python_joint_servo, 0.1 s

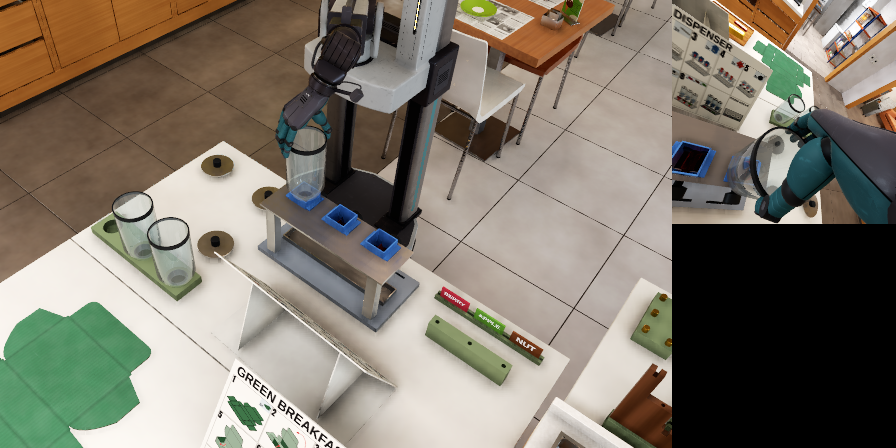R joints -34 110 93 -24 -93 48, 575 286 1140, -13 2 -99, 94 -33 -13, 93, tips 15 -7 122, 21 104 119, 4 100 123, -13 97 120, -28 96 101. Torso joints 654. Base. Camera 1425 1010 2067, -55 -40 -73, -64 77 6
arm.servo_j([-0.601, 1.925, 0.093, -0.426, -1.616, 0.844])
arm.gripper.move(0.093)
arm.move_thumb(0.015, -0.007, 0.122)
arm.move_index(0.021, 0.104, 0.119)
arm.move_middle(0.004, 0.100, 0.123)
arm.move_ring(-0.013, 0.097, 0.120)
arm.move_little(-0.028, 0.096, 0.101)
torso.move(0.654)
base.move(0.000, 0.000, 0.000)

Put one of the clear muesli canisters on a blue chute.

arm.servo_j([-0.600, 1.929, 0.094, -0.426, -1.619, 0.842])
arm.move_thumb(0.015, -0.009, 0.122)
arm.move_index(0.021, 0.107, 0.117)
arm.move_middle(0.004, 0.103, 0.123)
arm.move_ring(-0.013, 0.101, 0.120)
arm.move_little(-0.028, 0.099, 0.100)
